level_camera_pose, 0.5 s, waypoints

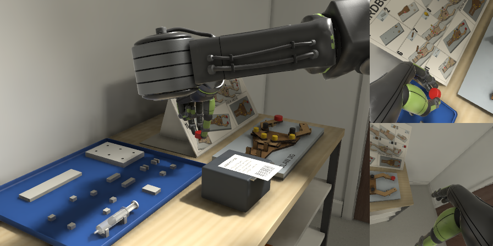R 532 88 1046, 0 100 0, -29 0 96, 96, tips 15 -12 123, 21 106 124, 4 106 125, -13 107 122, -28 104 102. L 40 358 959, 0 100 0, 41 0 -91, 17, tips 16 -29 124, 24 -61 126, 7 -62 125, -10 -42 56, -22 -41 51. Base. Camera 450, 0 33 94, 100 0 0
R633522511500600500471500596096t500500500i500500500m500500500r500500500l500500500 L510589490500600500541500409017t500500500i500500500m500500500r500500500l500500500 B500500500

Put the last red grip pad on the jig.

R633522512500600500471500596096 L551589515500600499514499401002t501489497i499507497m499506497l501501501
